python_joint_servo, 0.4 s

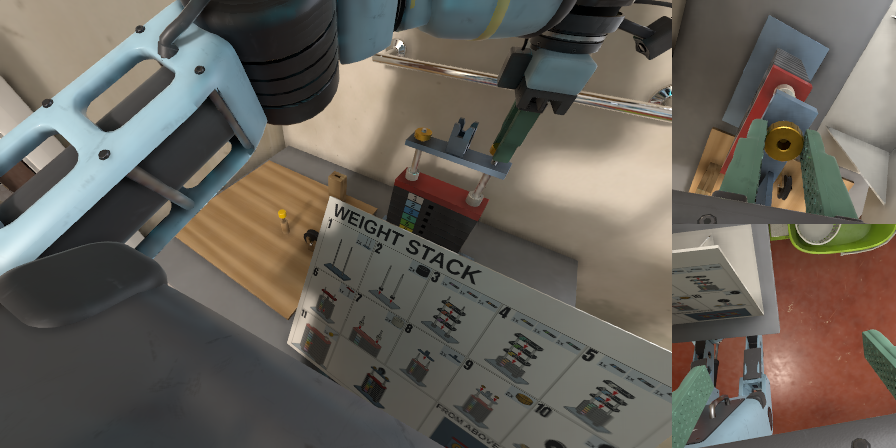R joints 149 67 -76 130 -47 114 -107, 280 -292 368, 0 0 -100, 0 -100 0, 110. L joints 138 -7 -98 44 113 -100 145, 571 -30 319, 0 2 -100, -100 -8 0, 26. Torso joints 427. Base. Head 27 48. Camera 173 36 515, 60 30 -74, 45 -89 0
right.servo_j([2.594, 1.177, -1.327, 2.266, -0.826, 1.982, -1.859])
right.gripper.move(0.110)
left.servo_j([2.403, -0.118, -1.716, 0.768, 1.976, -1.743, 2.535])
left.gripper.move(0.026)
torso.move(0.427)
base.move(0.000, 0.000, 0.000)
head.move(0.471, 0.838)

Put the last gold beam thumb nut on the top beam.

right.servo_j([2.595, 1.177, -1.326, 2.265, -0.825, 1.983, -1.858])
left.servo_j([2.404, -0.104, -1.736, 0.800, 1.991, -1.714, 2.775])
left.gripper.move(0.000)
base.move(0.000, 0.000, -0.001)
head.move(0.470, 0.837)
